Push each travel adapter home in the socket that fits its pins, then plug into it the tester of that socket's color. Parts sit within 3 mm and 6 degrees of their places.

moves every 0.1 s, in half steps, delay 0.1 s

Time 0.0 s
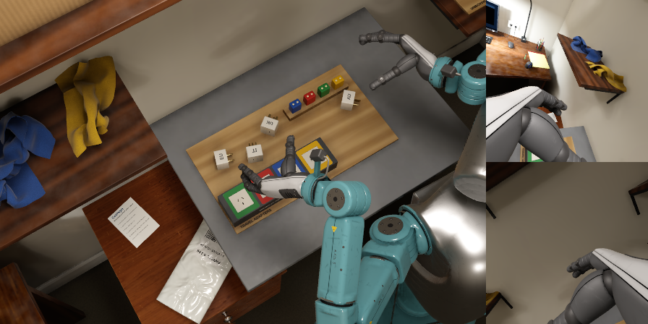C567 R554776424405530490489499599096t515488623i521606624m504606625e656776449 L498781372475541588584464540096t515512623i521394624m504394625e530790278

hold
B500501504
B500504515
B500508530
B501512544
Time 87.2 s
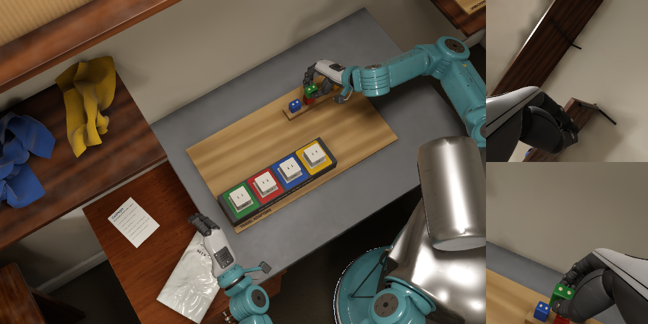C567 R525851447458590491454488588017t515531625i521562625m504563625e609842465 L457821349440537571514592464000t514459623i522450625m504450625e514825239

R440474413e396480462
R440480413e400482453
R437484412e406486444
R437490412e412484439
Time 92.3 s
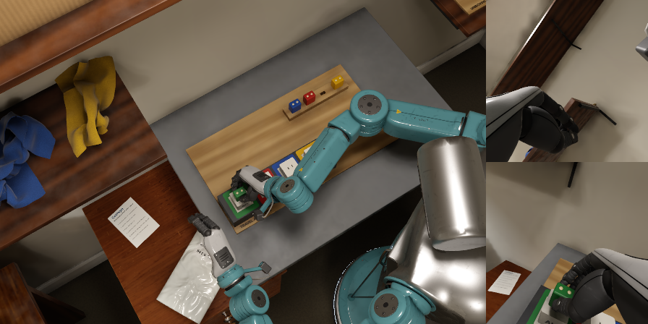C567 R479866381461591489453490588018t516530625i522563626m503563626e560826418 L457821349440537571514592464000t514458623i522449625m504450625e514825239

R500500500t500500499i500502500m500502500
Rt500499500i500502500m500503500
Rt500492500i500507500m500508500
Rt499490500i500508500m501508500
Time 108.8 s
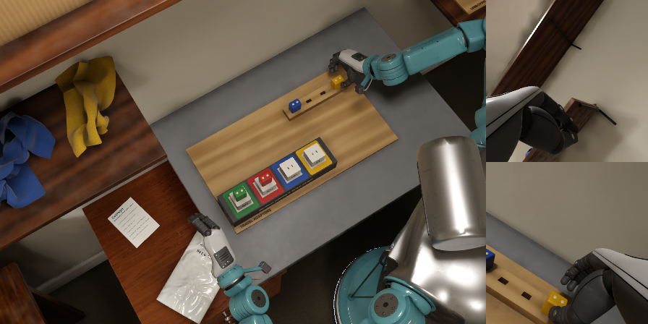C567 R550877474473596500452487586038t515521624i521573626m505573626e645817470 L457821349440537571514592464000t514459623i521449625m504450625e514825239

R500528500
R500514500
hold
hold
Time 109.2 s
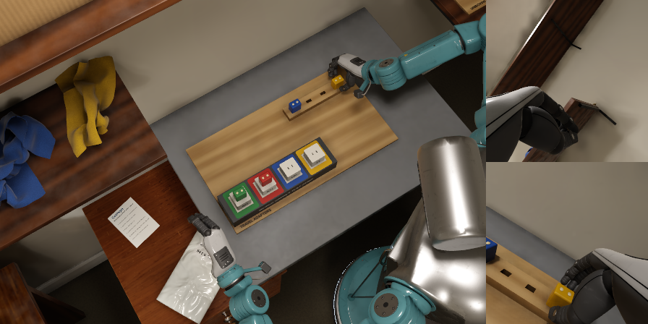C567 R550881474473596500452487586038t515521624i521573626m505573626e644818470 L457821349440537571514592464000t514459623i521449625m504450625e514825239

hold
Rt500503500i500497500m500496500
Rt500506500i500494500m500494500
hold
Rt500505500i500494500m500494500
Rt500504500i500494500m500494500
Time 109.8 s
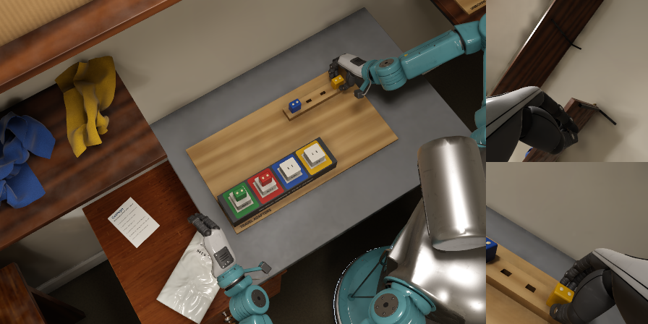C567 R550881474473596500452487586027t515526624i521568626m505567626e644818470 L457821349440537571514592464000t514459623i521449625m504450625e514825239

Rt500504500i500494500m500494500
Rt500505500i500494500m500494500
Rt500501500i500498500m500499500
Rt500508498i500495498m500497498
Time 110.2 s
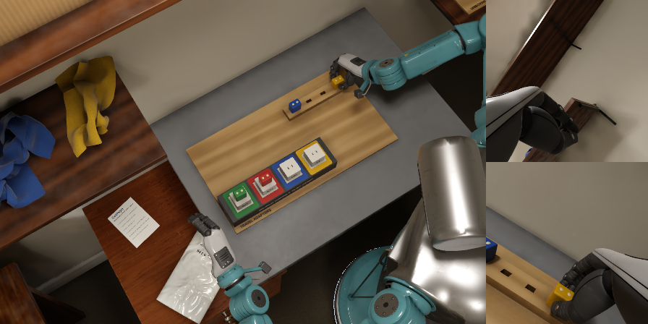C567 R550881474473596500452487586019t515528625i521562626m505562626e644818470 L457821349440537571514592464000t514459623i521449625m504450625e514825239

Rt501516495i499491496m500495497
R500498500t502521493i499488495m500493497
R500478498
R497456494i500487496m500493497
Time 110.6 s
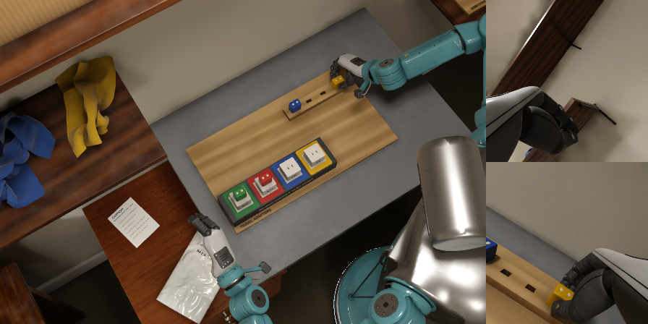C567 R551881474473596500452487587017t515530624i521562625m504562625e645818470 L457821349440537571514592464000t514459623i521449625m504450625e514825239

R491438475
R483432452
R475438431
R473446419e442460502
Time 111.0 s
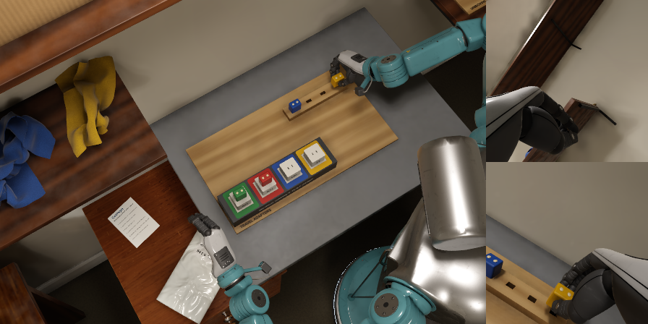C567 R548868467473596500452486587017t515530624i521561625m504562625e641813470 L457821349440537571514592464000t514459623i521449625m504450625e514825239

R470456412e429456499
R469462408e417460493
R468470404e410462488
R468476404e405464481
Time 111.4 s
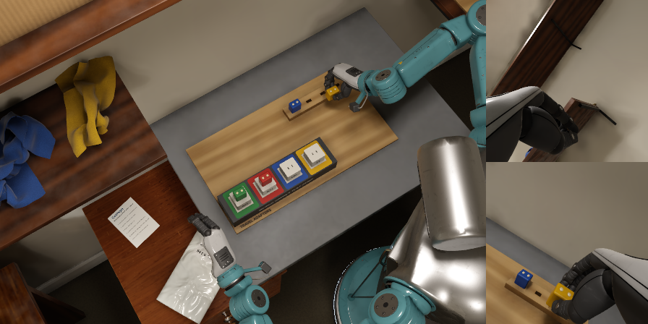C567 R542859449473596500452486587017t515530624i521561625m504561625e624804469 L457821349440537571514592464000t514459623i521449625m504450625e514825239

R466480404e402466473
R466486404e398468462
R469492408e405474460
R472498414e411484455
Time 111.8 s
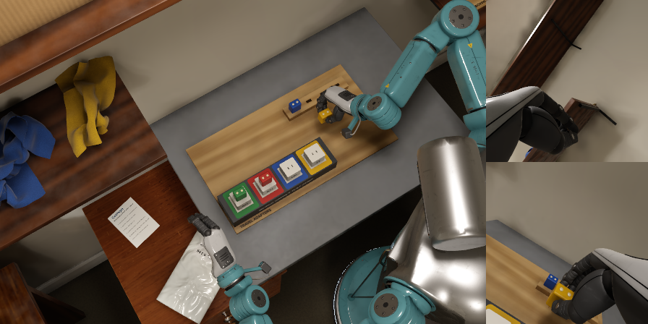C567 R535855429473596500452486587017t515530624i521561625m504561625e603798461 L457821349440537571514592464000t514459623i521449625m504450625e514825239

R477508427498498500500e425496459
R481516442e441504466
R487522464e457510473
R492524481e473510485
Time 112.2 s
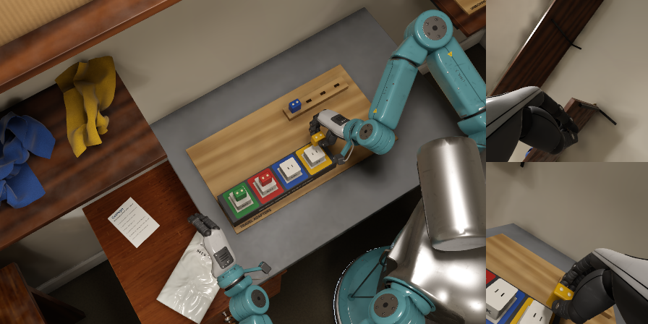C567 R531857414473596499451487586017t515530624i521561625m504561625e590798454 L457821349440537571514592464000t514459623i521449625m504450625e514825239

R497516492
hold
hold
hold
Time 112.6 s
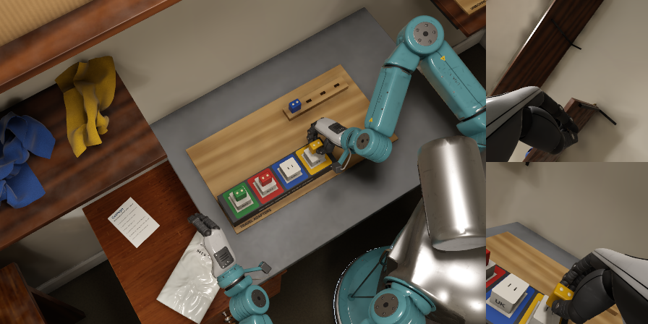C567 R530860413473596499451487586017t515530624i521561625m504561625e589799453 L457821349440537571514592464000t514459623i521449625m504450625e514825239

R498502500498496498500
R498506500495494497500
R500508500
R500506500
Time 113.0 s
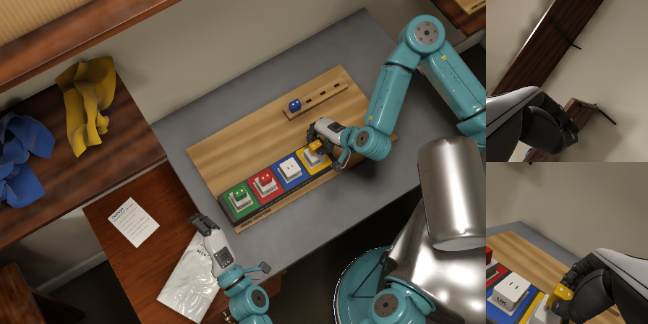C567 R530861413474596496449490585017t515530624i521561625m504561625e590800454 L457821349440537571514592464000t514459623i521449625m504450625e514825239

R500506500
R500508500
R500510500
R500508500
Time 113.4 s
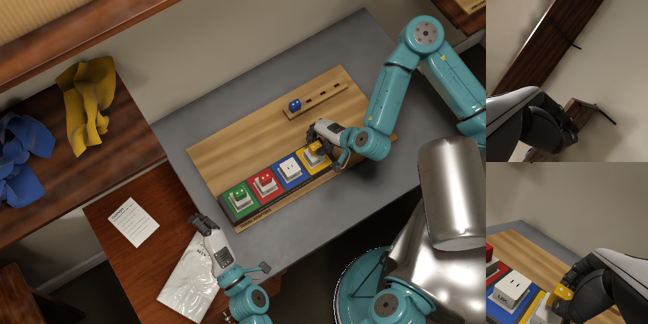C567 R530863413474596496449489585017t515530624i521561625m504561625e589801454 L457821349440537571514592464000t514459623i521449625m504450625e514825239

R500506500
hold
hold
hold
R500512500t503532486i498479491m500489495
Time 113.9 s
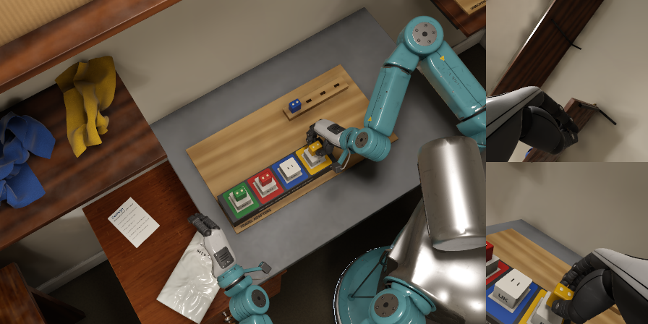C567 R530863413474596496449489585017t515530624i521561625m504561625e589801454 L457821349440537571514592464000t514459623i521449625m504450625e514825239

R500520500t506546474i498469484m501483492
R500528500t506548472i499467483m501482492
R500528502
R500534502i499467482
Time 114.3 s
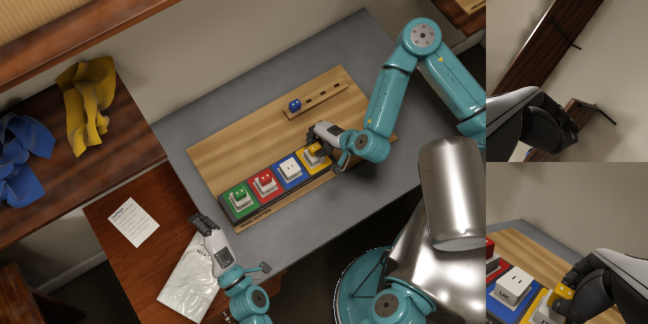C567 R530865413473596496449489585015t515532624i521561625m505562625e589803455 L457821349440537571514592464000t514459623i521449625m504450625e514825239

R500540502t507546472m500481491
hold
hold
R498518500
